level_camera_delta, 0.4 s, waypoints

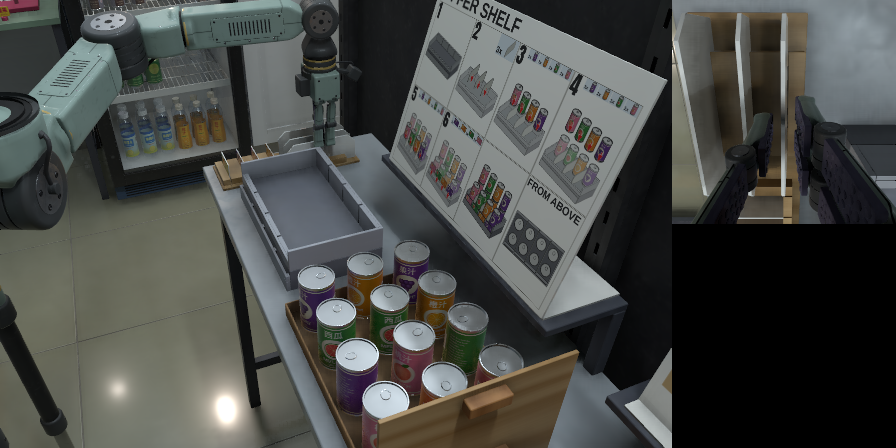R -37 584 1113, 0 100 0, 37 0 -93, 16. Base. Camera 655, -1 59 81, 100 1 0

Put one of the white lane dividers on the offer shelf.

R499521500500501500484 B500500500
